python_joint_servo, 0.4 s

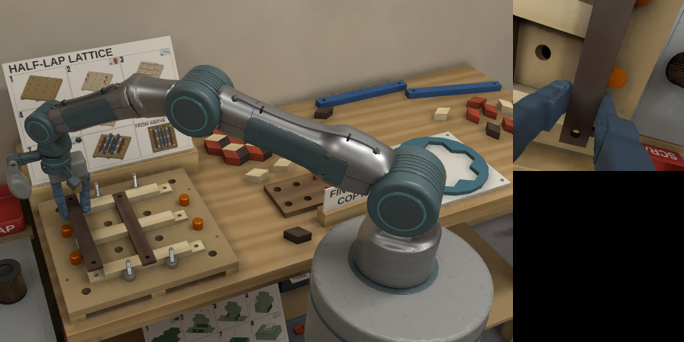R joints -46 71 46 0 63 45, 559 537 78, 0 0 -100, -1 100 0, 31. Torso joints 298. Base. Camera -657 631 1077, 72 -34 -60, -41 -91 2
arm.servo_j([-0.795, 1.234, 0.799, -0.005, 1.107, 0.784])
arm.gripper.move(0.031)
torso.move(0.298)
base.move(0.000, 0.000, 0.000)

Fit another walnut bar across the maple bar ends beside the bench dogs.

arm.servo_j([-0.794, 1.228, 0.820, 0.002, 1.087, 0.789])
arm.gripper.move(0.000)
